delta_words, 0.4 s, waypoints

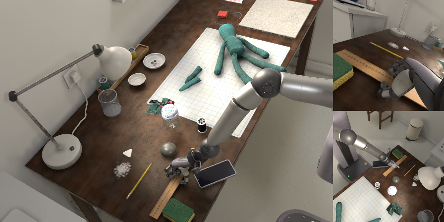R -117 1146 665, -26 87 -43, -85 0 52, 18, tips 14 18 91, 14 59 92, 5 38 54, -8 35 49. Camera 1155, -10 75 66, 99 13 0

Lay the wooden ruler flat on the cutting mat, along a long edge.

R up 29 tipaway 0 close 15t500504499i501493498m500500500r500501499
